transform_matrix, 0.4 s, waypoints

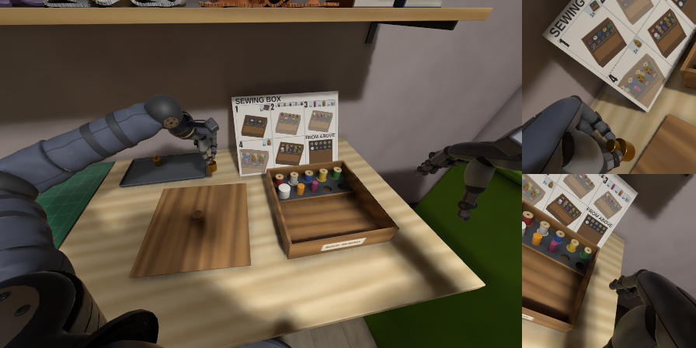R 494 -225 1036, 0 0 -100, 94 34 0, 96, tips 15 -12 123, 21 106 124, 4 106 125, -13 107 122, -28 104 102. L 530 349 945, -1 0 -100, -100 -3 1, 5, tips 15 -32 124, 16 -59 125, 7 -45 62, -10 -42 56, -22 -42 51. Base. Head 20 42. Camera 129 29 1310, 70 25 -67, 34 -94 0
right matrix: -0.343 0.939 -0.002 0.494 0.939 0.343 -0.004 -0.225 -0.003 -0.003 -1.000 1.036; gripper: 0.096; thumb: 0.015 -0.012 0.123; index: 0.021 0.106 0.124; middle: 0.004 0.106 0.125; ring: -0.013 0.107 0.122; little: -0.028 0.104 0.102
left matrix: 0.034 -0.999 -0.006 0.530 -0.999 -0.034 0.000 0.349 0.000 0.006 -1.000 0.945; gripper: 0.005; thumb: 0.015 -0.032 0.124; index: 0.016 -0.059 0.125; middle: 0.007 -0.045 0.062; ring: -0.010 -0.042 0.056; little: -0.022 -0.042 0.051
base: 0.000 0.000 0.000
head: 0.348 0.731

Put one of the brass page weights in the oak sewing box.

right matrix: -0.343 0.939 -0.002 0.494 0.939 0.343 -0.003 -0.225 -0.002 -0.003 -1.000 1.037
left matrix: 0.033 -0.999 -0.007 0.569 -0.999 -0.033 -0.001 0.204 0.001 0.007 -1.000 0.945; gripper: 0.000; thumb: 0.017 -0.052 0.118; index: 0.019 -0.040 0.117; ring: -0.010 -0.042 0.057; little: -0.022 -0.042 0.050
head: 0.347 0.733
